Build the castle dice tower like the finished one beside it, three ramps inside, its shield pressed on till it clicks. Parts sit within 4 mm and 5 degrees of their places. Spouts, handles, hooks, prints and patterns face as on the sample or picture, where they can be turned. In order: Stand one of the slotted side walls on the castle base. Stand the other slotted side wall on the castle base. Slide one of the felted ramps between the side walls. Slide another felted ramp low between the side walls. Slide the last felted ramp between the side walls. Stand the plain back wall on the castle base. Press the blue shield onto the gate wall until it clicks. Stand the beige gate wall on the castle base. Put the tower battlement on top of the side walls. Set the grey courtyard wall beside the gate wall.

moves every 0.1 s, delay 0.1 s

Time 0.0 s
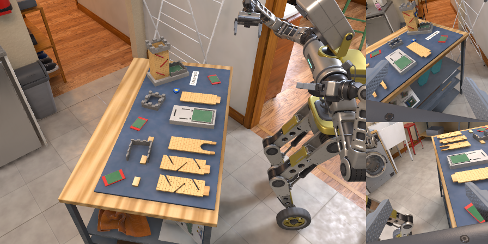C544 R581688602485537408401496515110e646711661 L613672474437539567577540549110e652718413

hold
R500498500 L500498500
R500492500e500492500 L500492500e500492500
R500484500e500483500 L500483500e500484500
R500477500e499478500 L500477500e500477499
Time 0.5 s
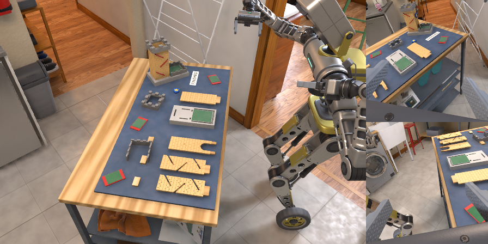C544 R581685602485537408401496515110e646710661 L613669474437538567577540549110e652716412

R500475500e498477500 L500475500e499475498
R500476500e499478500 L500477500e499477499
R500479500e500479500 L500479500e500479500
R500480500e500480500 L500480500e500480500
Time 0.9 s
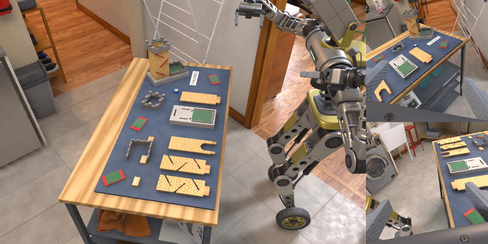C544 R581674602485537408401496515110e645700661 L613658474437539567577540549110e652705412

R500480500e500480500 L500480500e500480500
R500481500e501481500 L500481500e500482501
R500486500e503482500 L500486500e501487503
R500494500e503490500 L500493500e502494503
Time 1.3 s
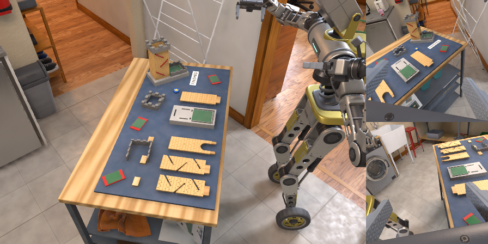C544 R581665602485537408401496515110e646689661 L613649474437539567577540549110e652695412

hold
hold
hold
R500499500
L500500500
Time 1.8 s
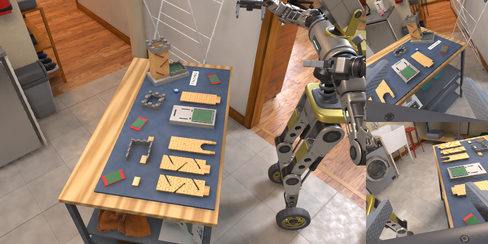C544 R581665602485537408401496515110e646688661 L613649474437538567577540549110e652695413

B500500503
B500500510
B500500519
B500500528
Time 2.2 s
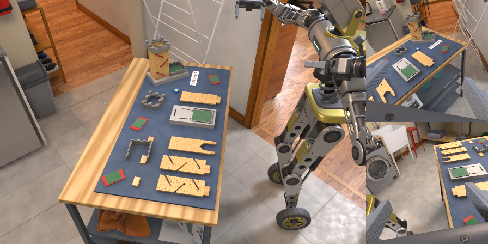C544 R580665600487537408401496513110e644688661 L614649473436539566576540551110e654695413

R500500499 B500500536
B500500544
B500500551
R500499499 L501500499 B500500557
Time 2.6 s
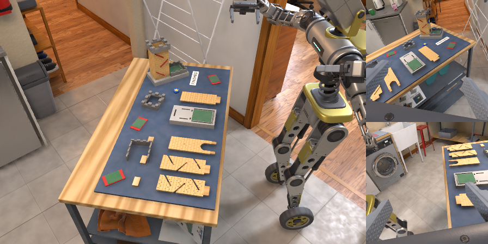C544 R573665588498537407400496501110e631688657 L622649467428539558569540560110e667695412

B500500563
B500500568
R499500500 B500500572
B500500576
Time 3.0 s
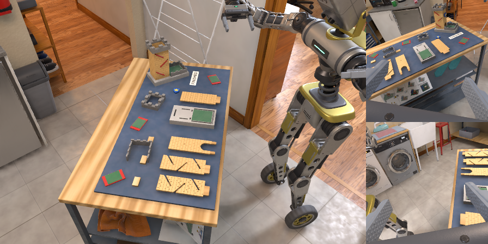C544 R564665568516537409402496481110e608688648 L637649459418538542556540572110e691695413

R500500500 B500500578
B500500580
B500500580
B500500580
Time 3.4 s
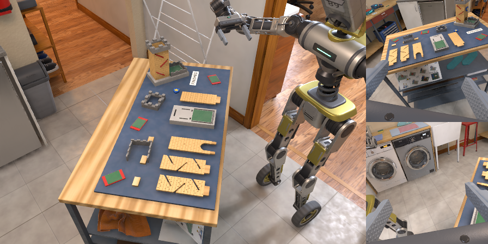C544 R559665538541537417411496455110e577688624 L659649453409538518534540585110e726695425

B500500579
B500500576
B500500573
B500500569
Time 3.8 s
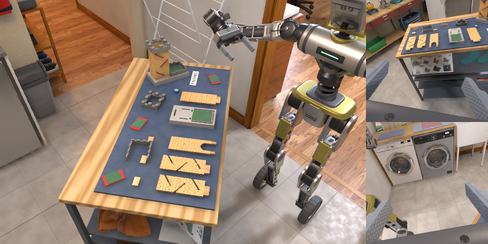C544 R561665515557537427422496437110e563688606 L677649453408538499516540590110e745695438

B500500564
B500500558
B500500552
B500500546
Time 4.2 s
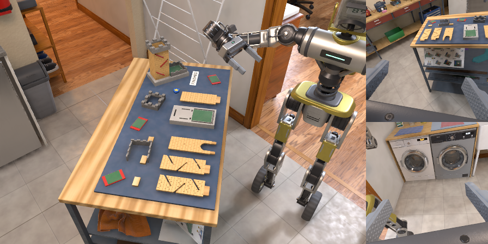C544 R568665492571537441437496422110e549688578 L694649456410538479496540592110e767695459

B500500538
L499500500 B500500530
R499500501 B500500521
B500500513
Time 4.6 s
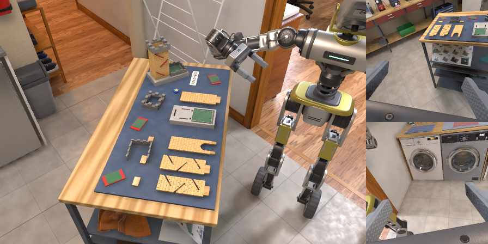C544 R573665483576537447445496417110e546688568 L701649459412538471488540591110e773695467

B501500504
B506500495
B516500486
R499501499 B528499478
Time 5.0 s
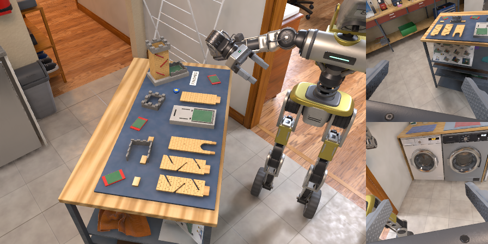C544 R572664482576537447445496417110e545688566 L701649458412538471488540591110e773695468

L498500497 B539499471
R498501499 B547499464
R499500500 B553498458
B559497453
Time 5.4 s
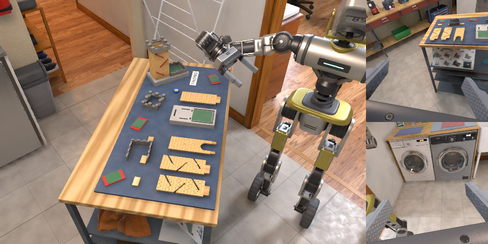C544 R558665476571537440437496423110e540688563 L684649439410538480497540592110e759695445

L498500500 B563497450
B565497449
B564497449
B562497451
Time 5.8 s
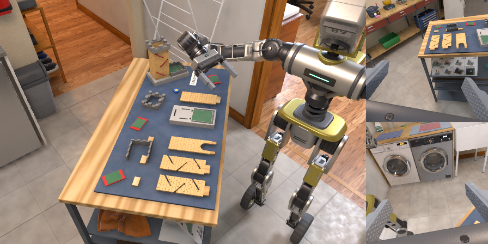C544 R534665471561537430426496433110e531688559 L653649414408538494511540591110e730695409

B558497454
B553498459
B545499464
B536499471
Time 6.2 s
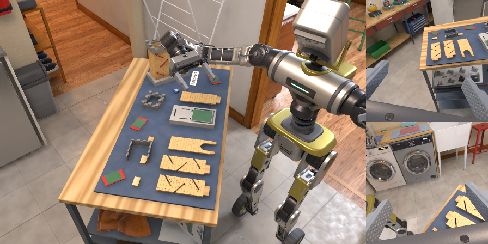C544 R513665468551537422417496444110e522688556 L622649396408539507523540589110e697695380

B526499479
B516500487
R501500500 L502500501
hold
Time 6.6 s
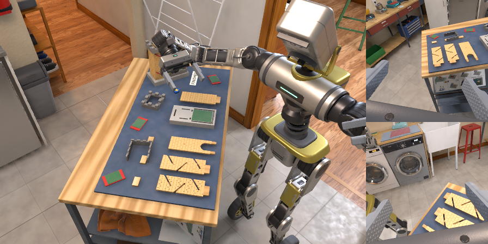C544 R504665469546537420414496449110e517688556 L609649390409539512529540587110e680695368

R502499500
hold
hold
hold
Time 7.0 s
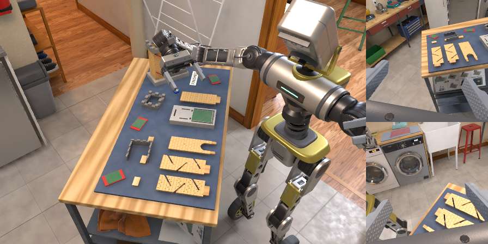C544 R505665468546537420414496449110e517688556 L610649391408539512528540587110e680695368

hold
R500501499501501500500
R499501498501501499500
R500502498502502498500
R499503497504503497500
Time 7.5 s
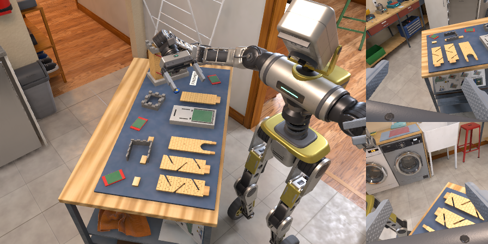C544 R505665468546538420414497449110e517688556 L610649390408538512528540587110e680695368

R499506494506506495500
R498509491509509493500
R498511489511511492500
R497511488512511491500
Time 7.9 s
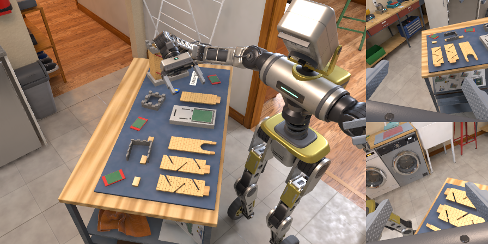C544 R504668465541543419409510460110e517685557 L610649390408538512528540587110e680695368

R497512488512511491500
R498512488511511491500
R498513488511511490500
R498514487512511490500
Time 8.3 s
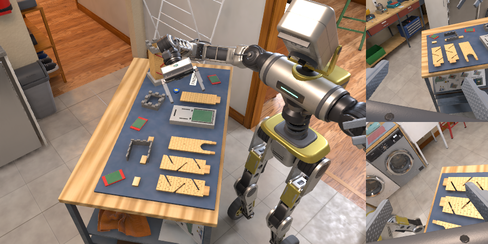C544 R503674459534552422407529479110e515683555 L610649390408538512528540587110e680695368

R497514487512511491500
R498515487512510491500
R498516487512510490500
R497516487512511490476
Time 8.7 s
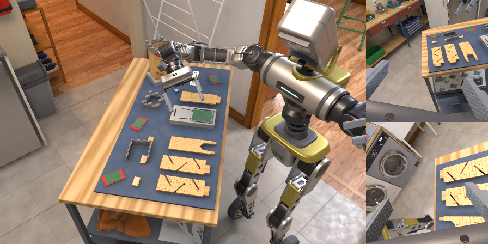C544 R502679454531560426410543498110e512683551 L610649390408538512528540587110e680695368

R497516487512511491500
R498517487512511491500
R498518486512510491500
R498518486513510491500
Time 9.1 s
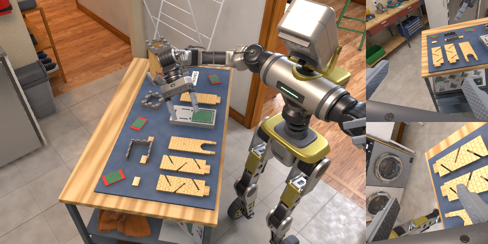C544 R501687448529569433419554522086e508684544 L610649390408539512528540587110e680695368

R498518486513511491500
R498518486512511491500
R497519486512510491500
R497520486513510491500
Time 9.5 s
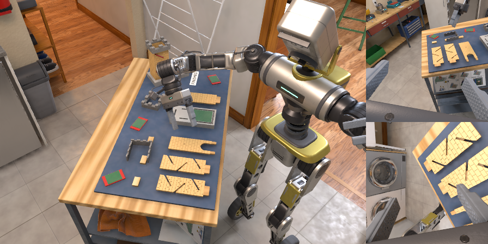C544 R500696441529578444435559547086e504686532 L610649390408539512528540587110e680695368

R498519485513511492500
R498519485513511492500
R498519485513511492500
R498520485513510492500
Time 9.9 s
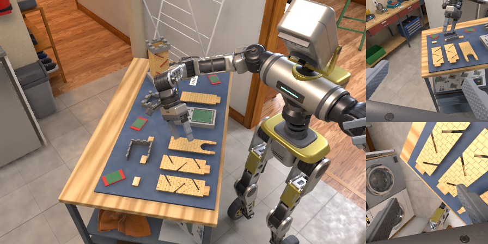C544 R499705435532584456452555569086e502686521 L610649390408538512528540587110e680695368

R498519485512510492500
R498519486512511492500
R498519486513511493500
R498519485513511493500
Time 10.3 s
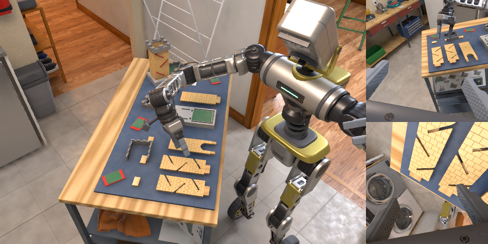C544 R498712429536587465468546583086e501687513 L610649390408539512528540587110e680695368

R498518485513511493500
R498518486513511493500
R499518486513511493500
R499517487513512493500
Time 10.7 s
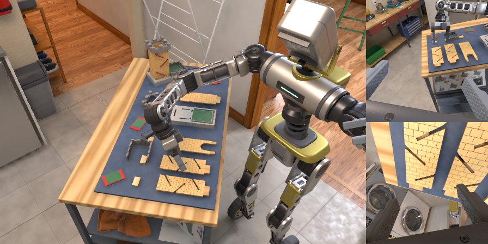C544 R497721422542588477488530595086e502687500 L610649390408539512528540587110e680695368

R499516487512512493500
R500517488512511494500
R501516490511510494500
R501513492510509495500
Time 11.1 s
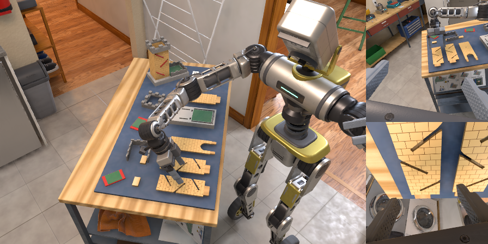C544 R497728417548587486508511599086e505686488 L610649390408539512528540587110e680695368

R501509495507506497500
R501505498503503498500
R500502500
hold
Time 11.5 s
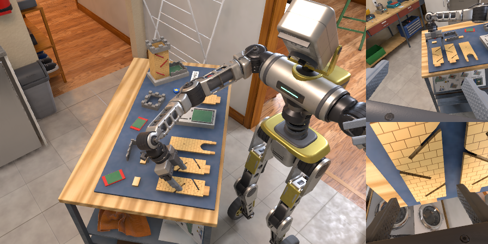C544 R498732414552585491518500598086e508685480 L610649390408539512528540587110e680695368

hold
R502507499
R504515499
R506520499
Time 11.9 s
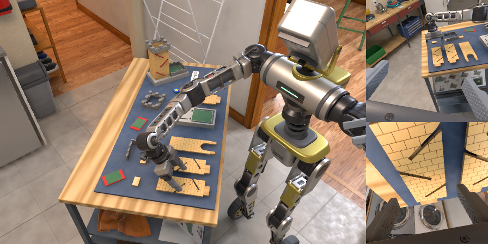C544 R498735414552585490518500598086e508687480 L610649390408538512528540587110e680695368

R506522499500501501500
R505519499
R503513500500500500500
R502507500
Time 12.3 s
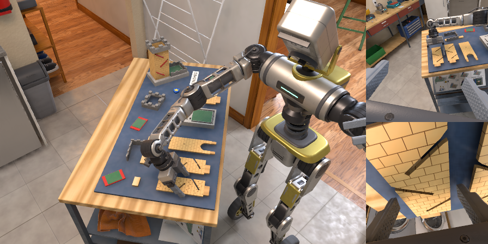C544 R500743414552585490519500598086e509690481 L610649390408538512528540587110e680695368

hold
hold
R500500500500500500477
hold
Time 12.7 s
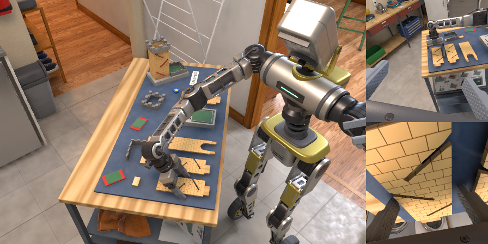C544 R501744414552585490518500598086e510691480 L610649390408538512528540587110e680695368

hold
hold
hold
R500499500500500500494
hold
hold
R500500500
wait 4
R500494500499500501490
R500486501498500502500
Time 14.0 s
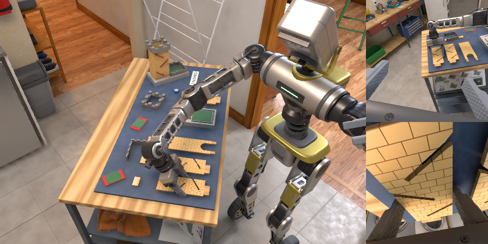C544 R501744414552585490518500598069e510691480 L610649390408538512528540587110e680695368

R499478506495499505500
R499471511491499509500
R496464515489498512500
R492458517489497513500
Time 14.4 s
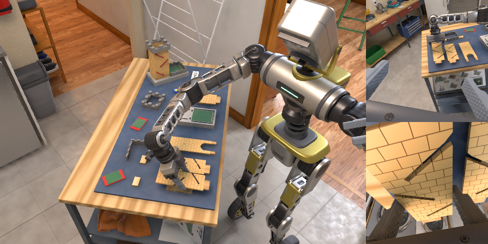C544 R500733417542589482517512598069e504689496 L610649390408538512528540587110e680695368

R487454517490496514500
R483453518491496514500
R481454519492495514500
R481455522493495514500
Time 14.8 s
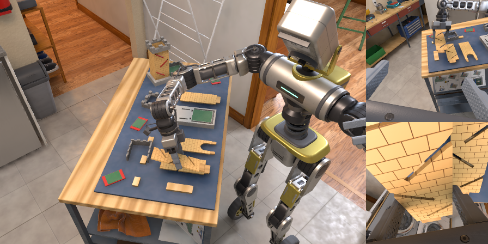C544 R495716424526592471508528596069e500684507 L610649390408538512528540587110e680695368

R484459527494494515500e498487528
R487463534495493516500
R489466539496493516500
R490468541496493516500
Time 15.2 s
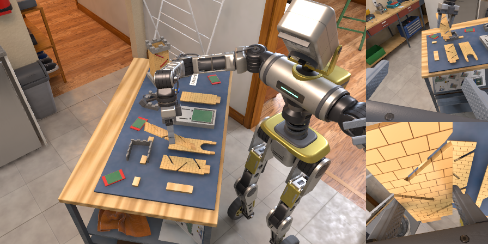C544 R488697436507593464492537593069e499677520 L610649390408538512528540587110e680695368

R491472543497492515500
R492475546499491515500
R493478548499491515500
R494481550500491514500
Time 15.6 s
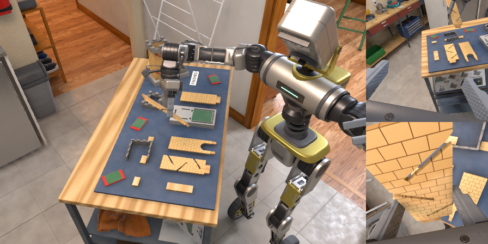C544 R483683458487590459469536588069e506671544 L610649390408538512528540587110e680695368

R496486551500491513500
R498490552501490513500
R501496553501489513500
R503501553500488512500
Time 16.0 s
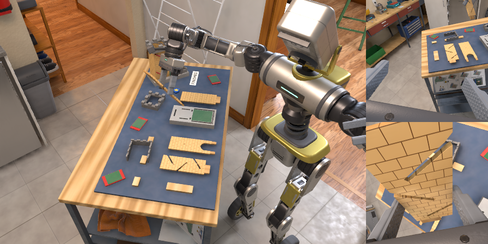C544 R482678478476587456452528583069e517667561 L610649390408538512528540587110e680695368

R506506552500488512500e572471546
R509511549500487511500
R511518543498485510500
R513524535497484510500
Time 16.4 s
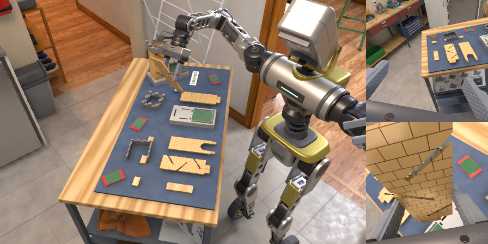C544 R485680501469582451433518572069e547655581 L610649391408538512528540587110e680695368

R520531521496485510500
R525537507496485509500
R524538497495484508500e525517503
R519535491493484507500e514521502
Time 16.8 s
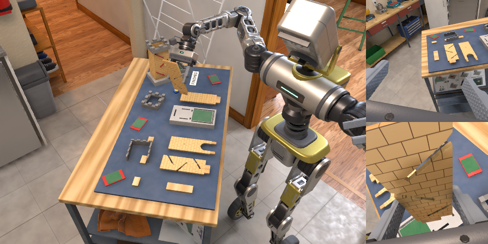C544 R493694511470573439416510553069e569657586 L610649391408539512528540587110e680695368

R512530488492485507500e505521502
R506526488492485508500e497521500
R499523488492486507500e488522499
R495519490492488506500e485521498
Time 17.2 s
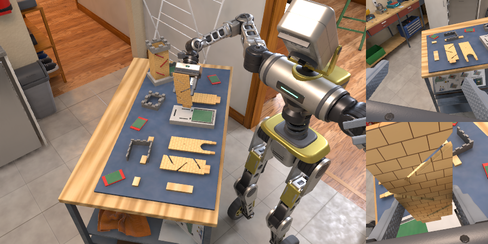C544 R499707506478562425405505531069e572666586 L610649391409539512528540587110e680695367

R494514494494492505500
R496511497497495503500
hold
R500501500
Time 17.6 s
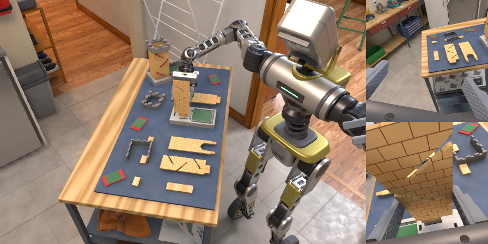C544 R497714503485553417402500518069e566673585 L610649391408538512528540587110e680695368

hold
hold
R501503501499500500500
R501507502
